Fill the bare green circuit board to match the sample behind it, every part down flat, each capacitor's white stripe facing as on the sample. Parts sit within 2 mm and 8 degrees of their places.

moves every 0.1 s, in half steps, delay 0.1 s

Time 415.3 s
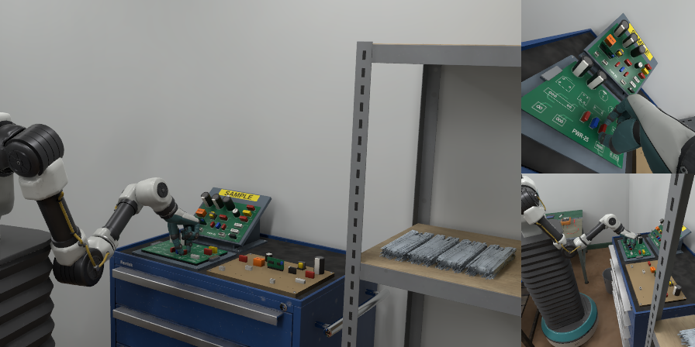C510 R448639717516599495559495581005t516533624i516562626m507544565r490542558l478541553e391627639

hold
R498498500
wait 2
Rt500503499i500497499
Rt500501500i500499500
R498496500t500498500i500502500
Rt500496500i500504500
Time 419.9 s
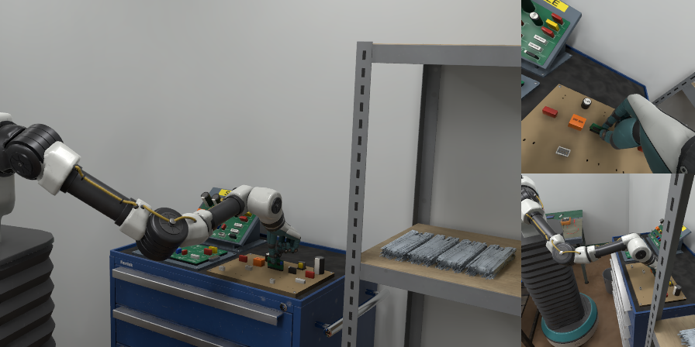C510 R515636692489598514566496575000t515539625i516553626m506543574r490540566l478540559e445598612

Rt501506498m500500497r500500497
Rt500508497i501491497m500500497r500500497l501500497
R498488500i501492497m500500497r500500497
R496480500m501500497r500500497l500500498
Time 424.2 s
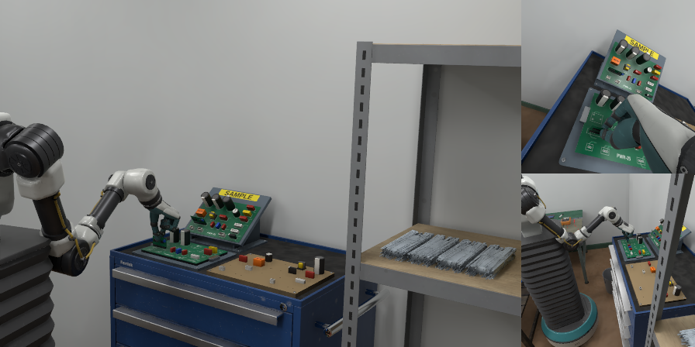C510 R428634732488599512571500571000t515539625i517551626m507545564r490543557l478541552e380623649

hold
hold
R498500498
R498502498500502500500
hold
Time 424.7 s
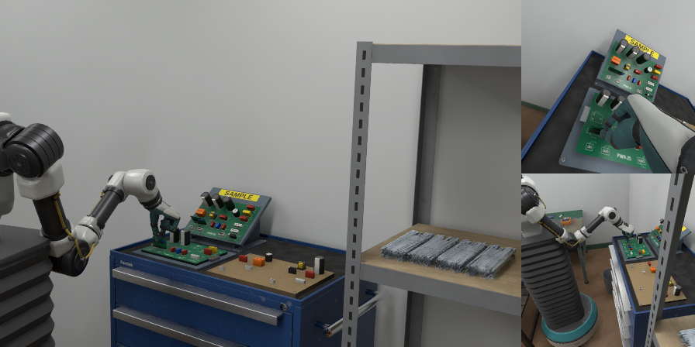C510 R428635732488599512571500570000t515539625i517551626m507545564r490543557l478541552e380624648

R496498498
hold
Rt503508497
hold
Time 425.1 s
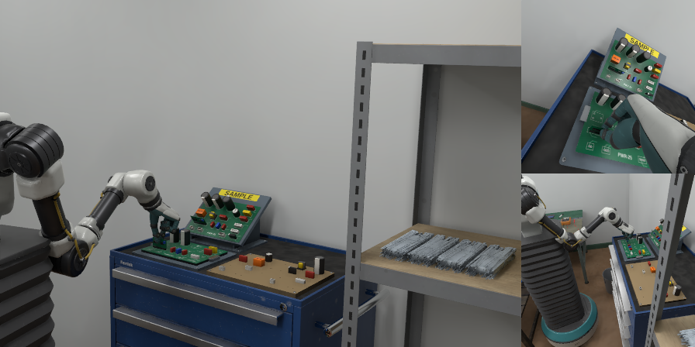C510 R428635732488599512572500570000t515539625i517551626m507545564r490543557l478541552e379624648

Rt501504499i500496499
Rt499500500i500501500
R498494500t500498500i500502500
Rt500497500i500505500
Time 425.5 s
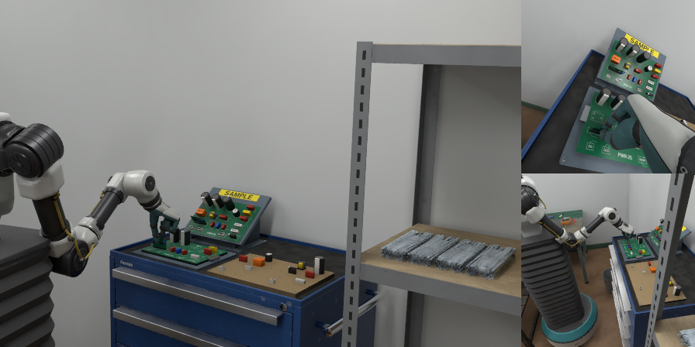C510 R428635732488599512572500570000t515537625i517551625m507545564r490543557l478541552e379624648

Rt500491500i498514500m500499503r500500502l500500502
Rt500478499i498529498m500499506r500498503
Rt500483499i498522498m500500506r500499503l501497503
Rt500491499i499512499m500500502l501498503
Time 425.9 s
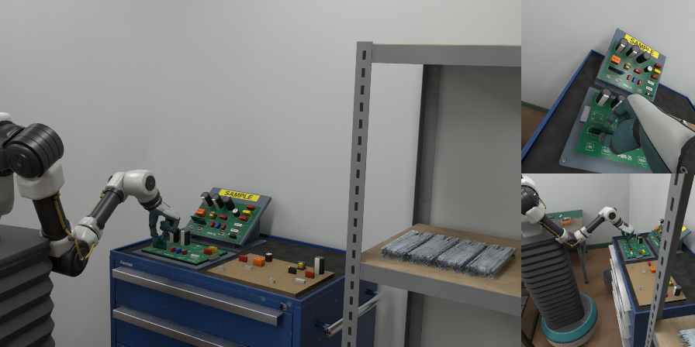C510 R428635732488599512572500570019t515522625i516570625m507544568r490541559l478541554e379623648

Rt500499500i500501501m500500504r501498504l501499503
Rm500500504
Rr500499503l500500502
Rl500500502
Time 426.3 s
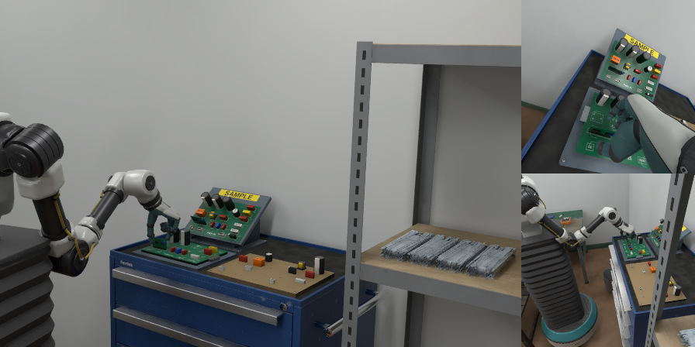C510 R428635732488599512572500570026t515518624i515575625m507544574r490539564l479539558e379623648

R500494496r500500502
R503490494500502500500r500500502
R513488488500506500500r500501501
R524486481500510498500
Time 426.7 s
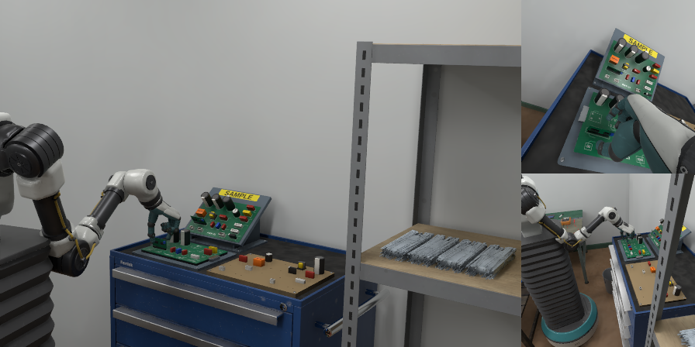C510 R429634731488599512573501569026t515518624i515575625m507544574r490540566l479539559e381624648

R537486472500516498500m500500501
R550488464500520500500
R563488455500526500500
R573490449502530498500
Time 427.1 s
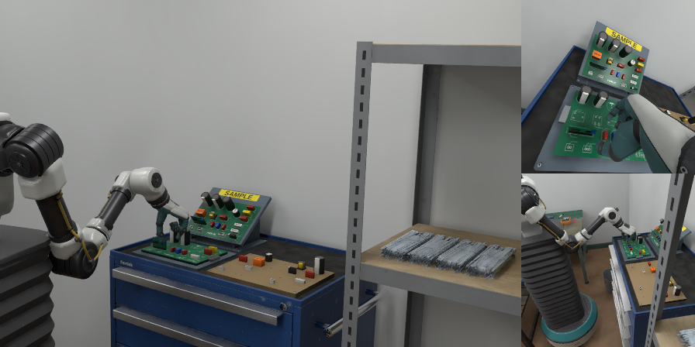C510 R440632724490599514582500558026t515518624i515575625m507544574r490540566l479539559e389625644

R580492445502532498500
R582492442500534500500
R586492440500534500500
R584494442500534498500
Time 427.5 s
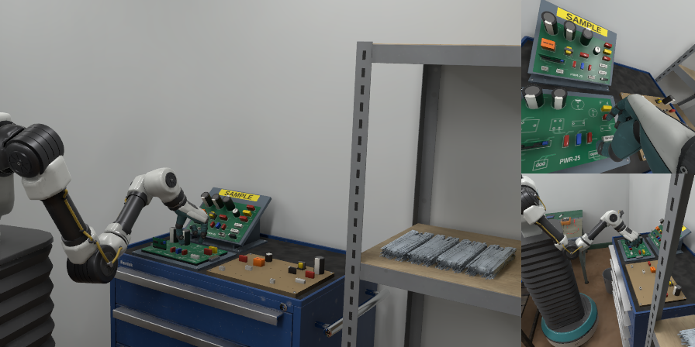C510 R458631713494598516593500537026t515518624i515575625m507544575r490540566l479539559e403625635

R586494440500534498500
R584496440500536498500
R584496440500534498500
R584496442500534498500
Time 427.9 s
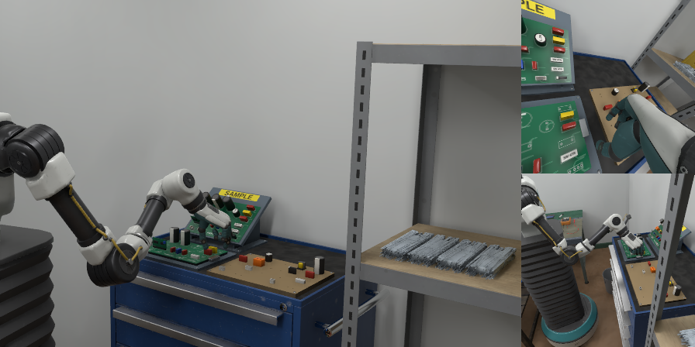C510 R476631700499598517599499512026t515518624i515575625m507544575r490540566l479539559e417621626

R584496444500534498500
R584498442500534498500
R584498442500534498500
R586498442500536498500
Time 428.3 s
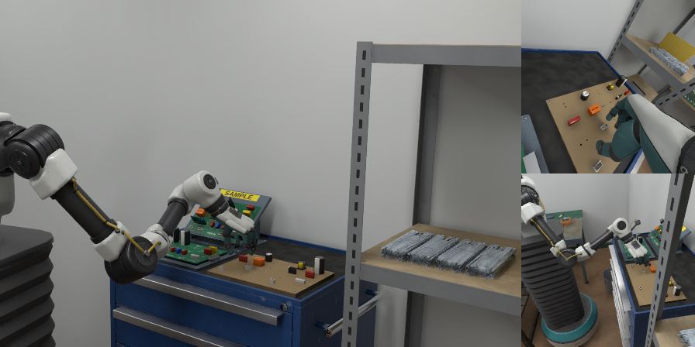C510 R495631688504598517599498487026t515518624i515575625m507544575r490540566l479539559e429615619

R584498444500534498500
R584500442500534498500
R582502444500534498500
R581502447500532498500
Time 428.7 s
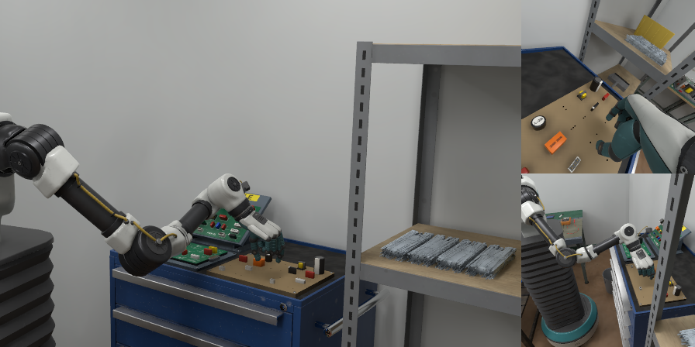C510 R514632676509598515593498463026t515518624i515575625m507544575r490540566l479539559e437608617

R571504452498530498500
R562506457498526498500
R547510467500520498500
R534512476500514498500
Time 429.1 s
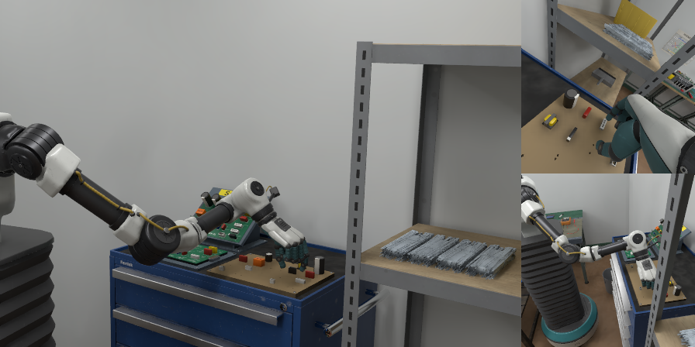C510 R528634667512598513584497447026t515518624i515575625m507544575r490540566l479539559e440603621

R518512484500508498500
R505510493500504500500
R498504498
hold
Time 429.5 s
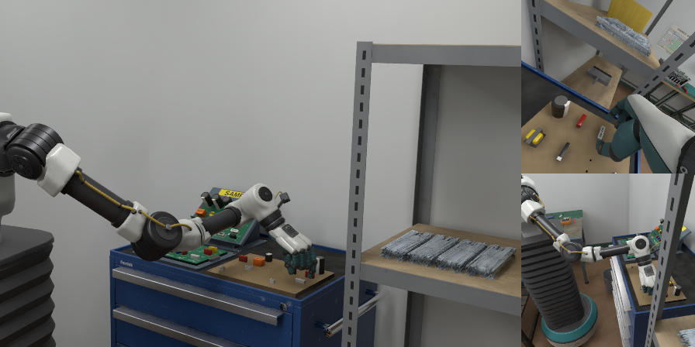C510 R530637665512598512582497443026t515518624i515575625m507544575r490540566l479539559e440602623

R496496498500500498500
R498496498
hold
hold
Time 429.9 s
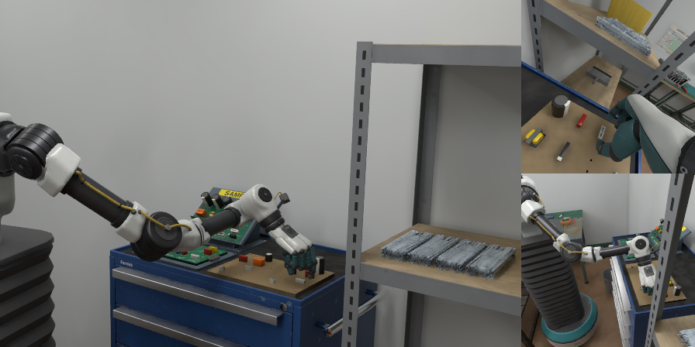C510 R531637665513598512582496443026t515518624i515575625m507544575r490540566l479539559e440602623

R496510500t500505500i500495500
R496524500
R496520498t500505500i500495500
Rt500504500i500495500
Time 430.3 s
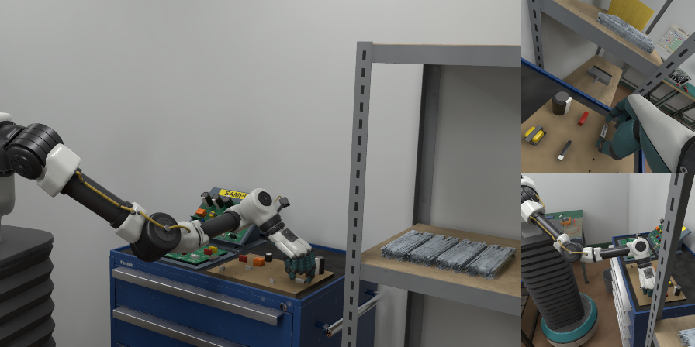C510 R530641666513598512582496443019t515523624i515570626m507544575r490540566l479539559e439603623

Rt500504500i500495500
Rt500505500i500495500
Rt500505500i500495500
Rt500505500i500494500
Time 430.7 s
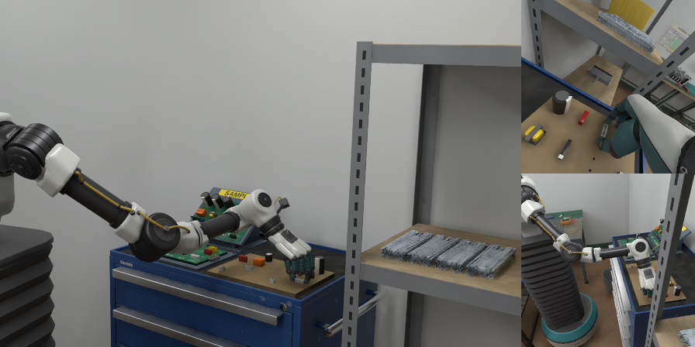C510 R530641665513598513582497443014t515525625i515565626m507544575r490540566l479539559e440603623

Rt500504499i500497499m500500499
Rt500508498i501494498m500500497r500500498l500500498
Rr500500497l501500497
Rt500509498i501492498m500500497r500500497
Rm500500497r500500497l501501498
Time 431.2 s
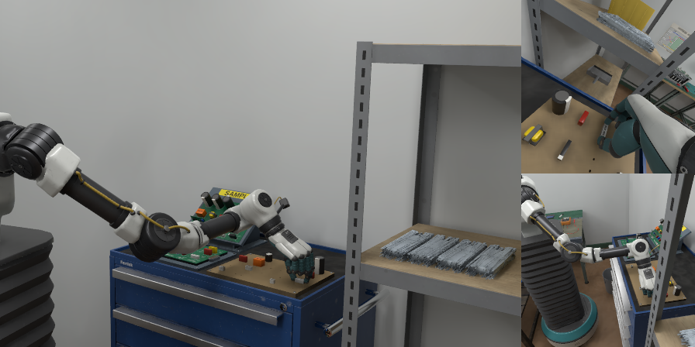C510 R530641665513598513582497443013t515526625i515564626m507544572r490540563l479539557e440603623

Rm500500497r500500497l500500498
R498490498
R496482500m500500497r500501498l500501498
R487472506t501507499i501493499m500500497
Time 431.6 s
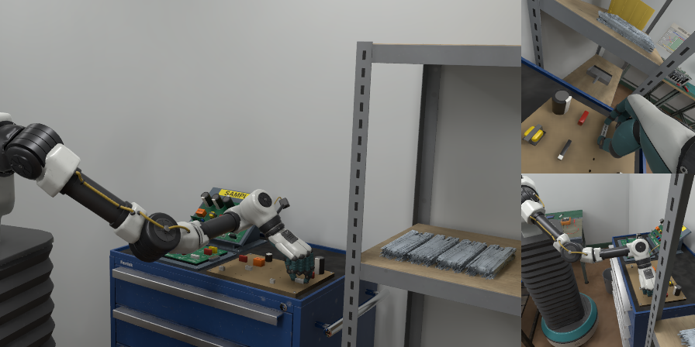C510 R530640665513598512582497443013t515526624i515564626m507544569r490540560l479539555e440603623

R475468513t501506499i501494499m500500498
R459472525m499500500l500500501
R442478539t500506499
R429484548m500500501r499500501
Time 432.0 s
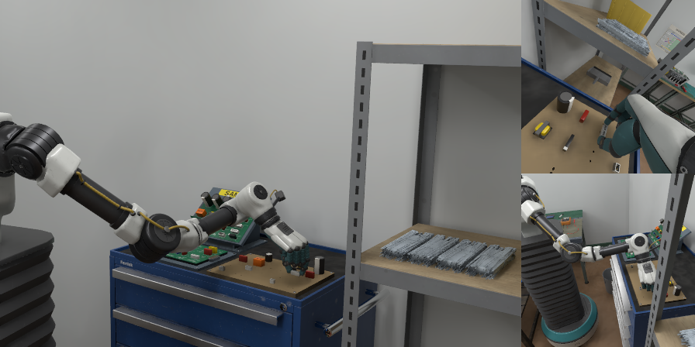C510 R525635669513598512582496443013t515526625i515564626m506544567r490541560l479540554e438605624

R421486553
R416490556
R414492558
R412494558
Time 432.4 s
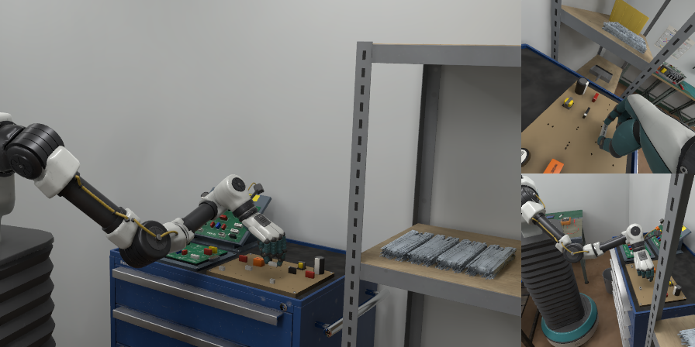C510 R506633682513598512582496443013t515526625i515564626m507544567r490541560l478540555e429611631

R414494558
R414496558
R414498558
R412498558
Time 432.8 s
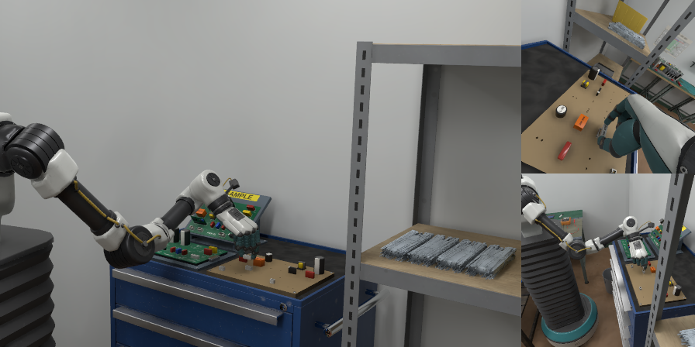C510 R491633693513598512582496443013t515526625i515564626m507544567r490541560l478540555e417615642

R412498558
R416500556
R419502553
R429506546
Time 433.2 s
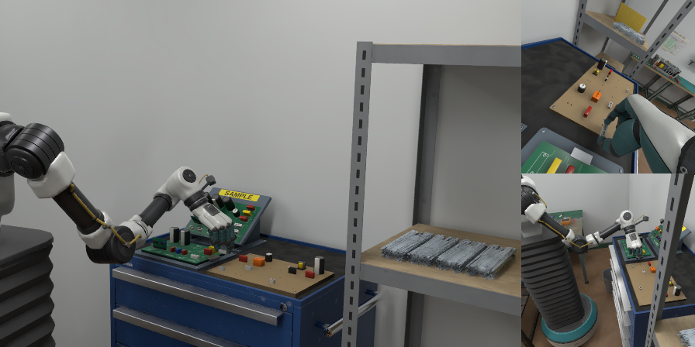C510 R473633705513598512582496443013t515526625i515564626m507544567r490541560l478540555e403616652

R438506539
R453508531
R464508522
R477508513
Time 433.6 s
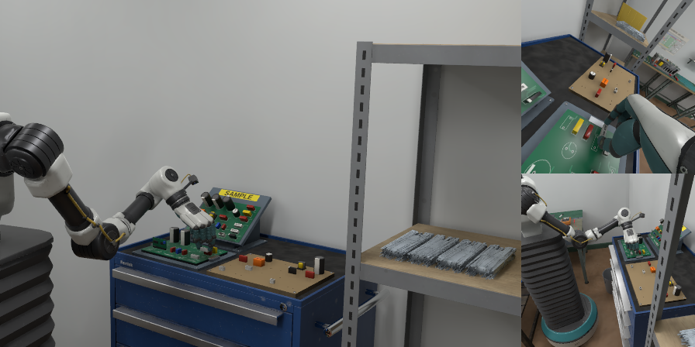C510 R461636714513598512582496443013t515526625i515564626m507544567r490541560l478540555e395615657

R489508505
R494506501
hold
hold
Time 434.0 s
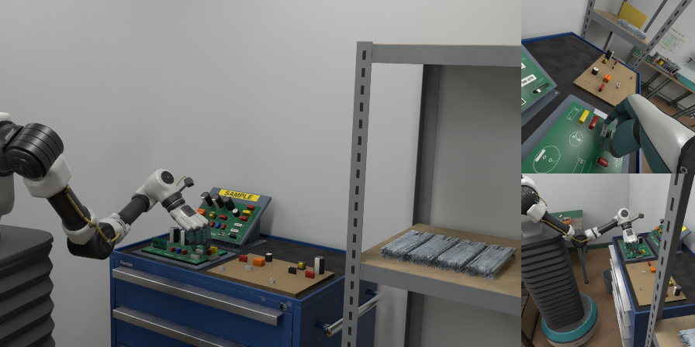C510 R460637715513598512582496443013t515526625i515564626m507544567r490541560l478540555e394616657

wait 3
Rt501506499m500500501
hold
hold
R498498500500504500500
R500498500500506498500
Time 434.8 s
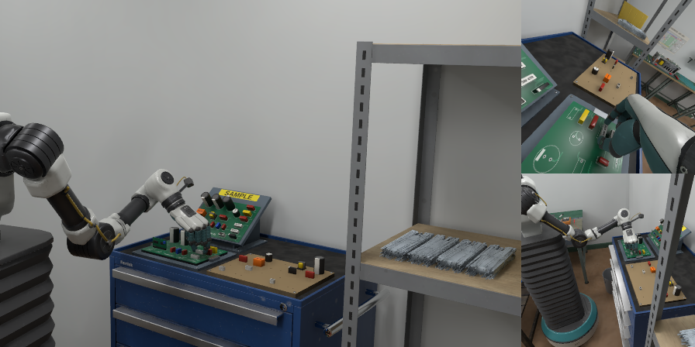C510 R460637715513598512582496443013t515526625i515564626m507544568r490541560l478540555e394615657

hold
R498500498
hold
R496502498
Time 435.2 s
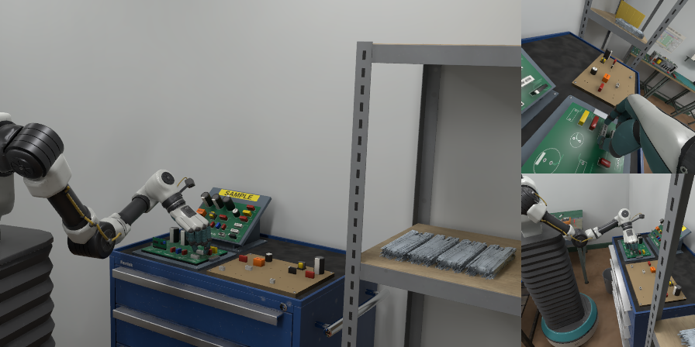C510 R460638715514598512581496441013t515526625i515564626m507544568r490541560l478540555e394615657

hold
hold
hold
R498494498
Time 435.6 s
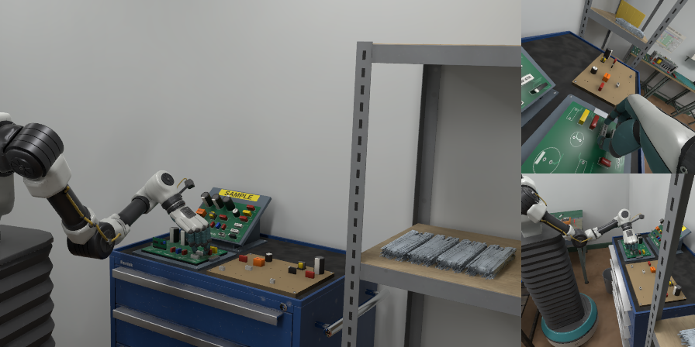C510 R460638715514598512581496441013t515526625i515564626m507544568r490541560l478540555e394615657

R498490498
R498490498
R498492498
hold
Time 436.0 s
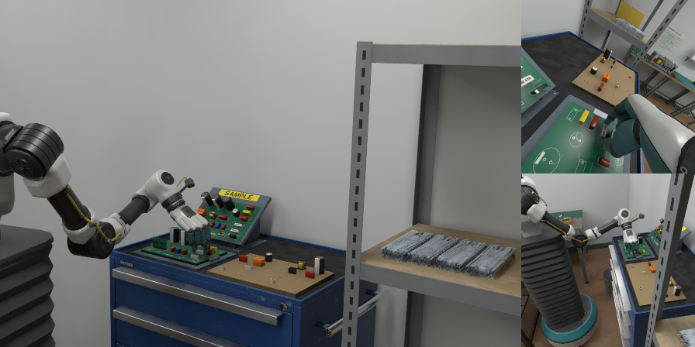C510 R460637715514598512581496441013t515526625i515564626m507544568r490541560l478540555e394615658

hold
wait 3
R498496500500500502500
R498496500500498504500
R498498498
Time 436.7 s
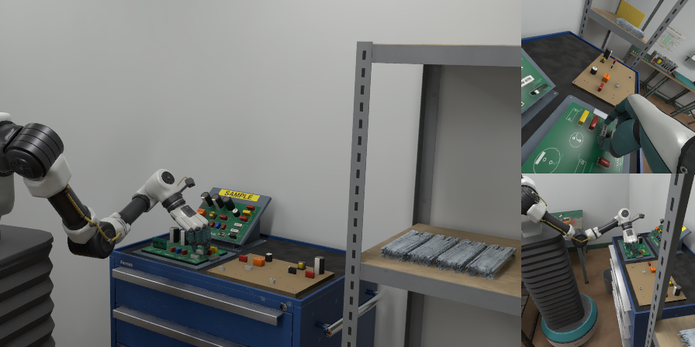C510 R460637715512599512581497442013t515526625i515564626m507544568r490541560l478540555e395615658

hold
hold
R498498500
hold
R496498498
